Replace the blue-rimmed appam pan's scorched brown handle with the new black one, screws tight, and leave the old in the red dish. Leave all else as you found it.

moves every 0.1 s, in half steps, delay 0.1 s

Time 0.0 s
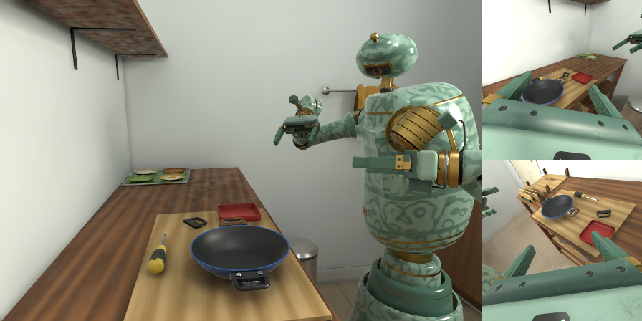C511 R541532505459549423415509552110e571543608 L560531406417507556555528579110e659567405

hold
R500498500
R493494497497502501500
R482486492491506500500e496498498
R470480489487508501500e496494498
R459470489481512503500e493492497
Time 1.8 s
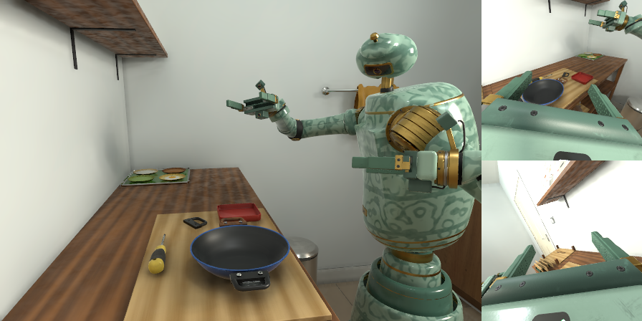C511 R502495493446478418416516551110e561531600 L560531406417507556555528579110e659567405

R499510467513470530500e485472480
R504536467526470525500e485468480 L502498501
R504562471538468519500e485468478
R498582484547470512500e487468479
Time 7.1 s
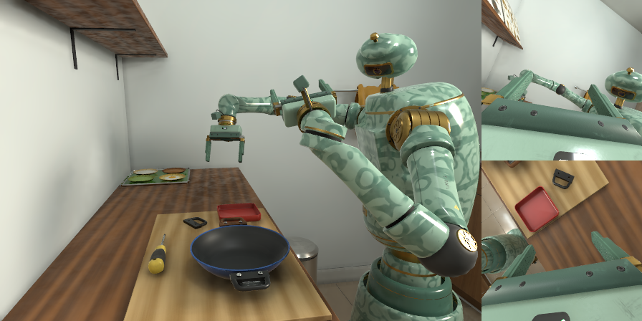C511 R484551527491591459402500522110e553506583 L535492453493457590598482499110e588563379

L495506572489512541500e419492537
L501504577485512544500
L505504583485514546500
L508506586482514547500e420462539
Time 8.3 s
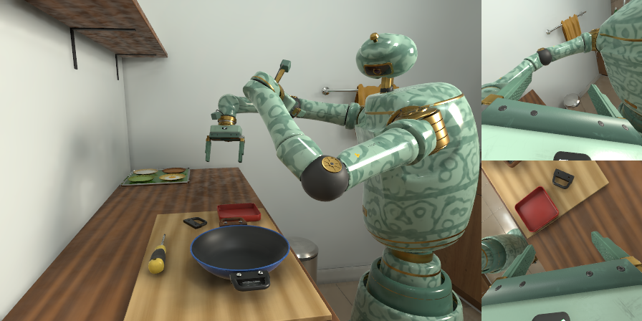C511 R484551527491591459402500522110e553506583 L538502502544520587564561453110e541534403

L496532533471512546500e480414526
L490530524472510545500e488418523
L483528514471508542500e495416522
L480524506473508538500e500420520
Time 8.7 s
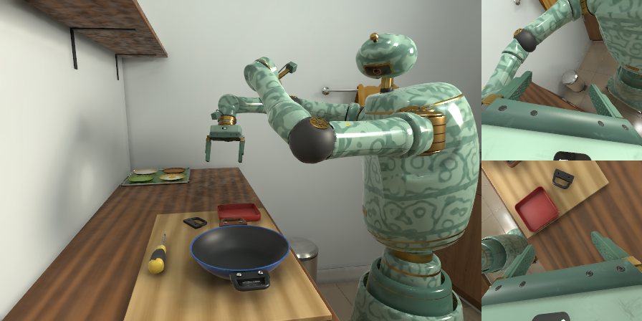C511 R484551527491591459402500522110e553506583 L537510510540552575536567435110e537516409

L476520500474506535500e504430517
L474516495475504533500e505438518
L474510491476502529500e510440511
L475504487480502526500e511448509
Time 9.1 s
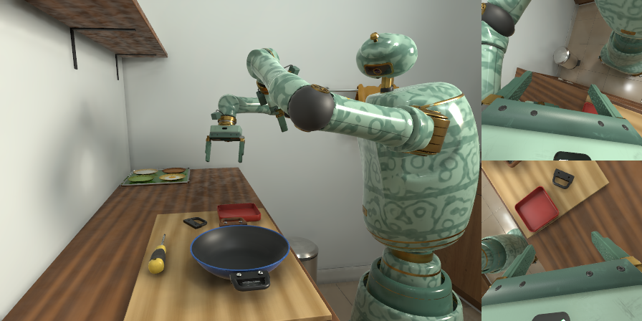C511 R484551527491591459402500522110e553506583 L531515510526575560515558420110e537501413

L475502487482502523500e513454510
L476500485483500519500e511460509
L481498488486500518500e512464507
L485498489488500512500e511472505
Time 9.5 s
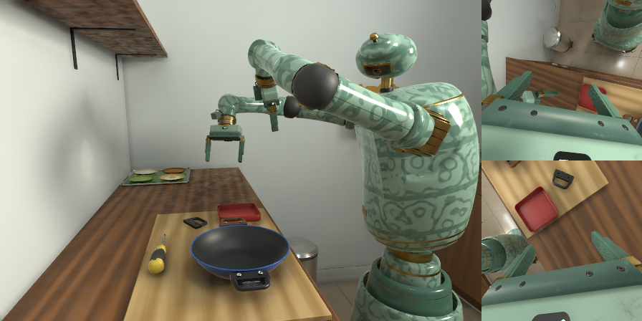C511 R484551527491591459402500522110e553506583 L525515507513587548505548412110e540490415

L487498490492500509500
L492496492495500507500
hold
hold
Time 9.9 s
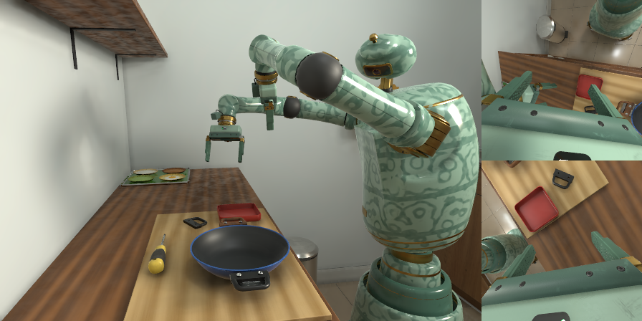C511 R484551527491591459402500522110e553506583 L522515504506590542501542409110e541486416

hold
hold
hold
hold
hold
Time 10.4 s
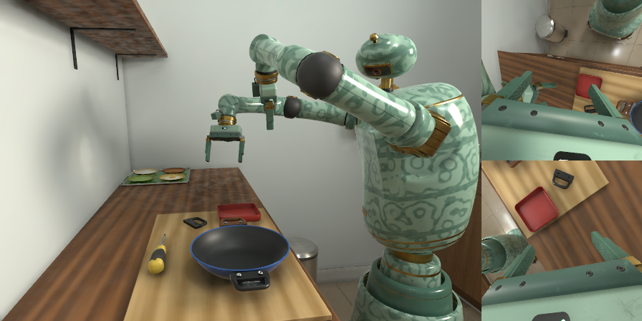C511 R484551527491591459402500522110e553506583 L522515504506590542501542409110e541486416

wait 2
B500501501
B502503504
L503498499 B505506508
B507509512
B510512516
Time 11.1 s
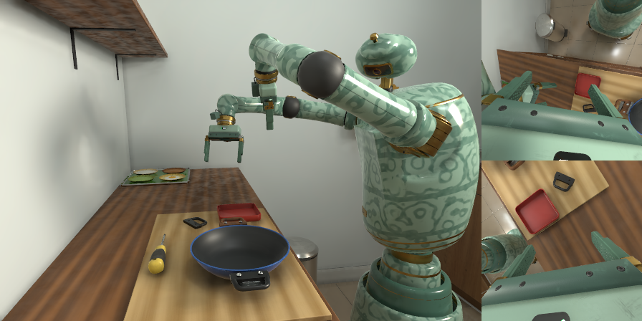C511 R483551524492591458402500520110e550506581 L521515502506591542502542409110e541486413

B512515520
B514518524
B515520527
B516522529
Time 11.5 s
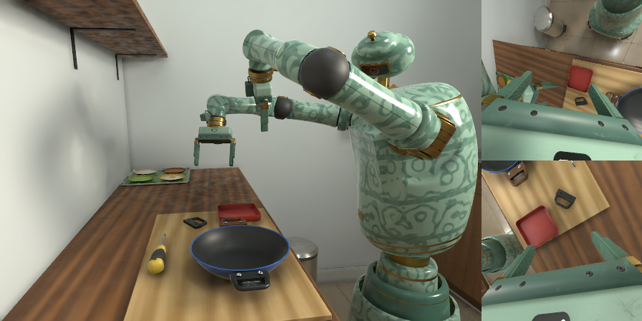C511 R475551508494591458401500514110e539506570 L515515489503591542508542410110e540486402

B518524531
B519525532
B519526533
B519525533
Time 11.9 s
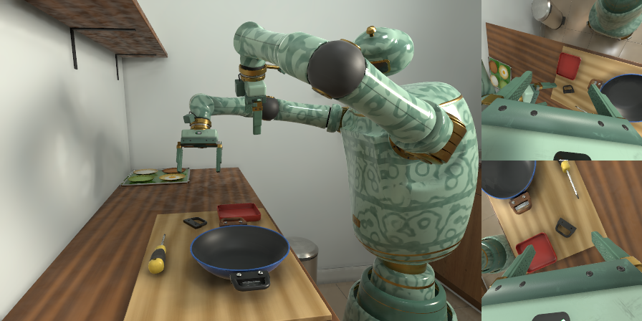C511 R466551483498591458400500505110e524506550 L507515467499590543516542411110e541486383

B518525533
B517524531
B517523529
B516521527
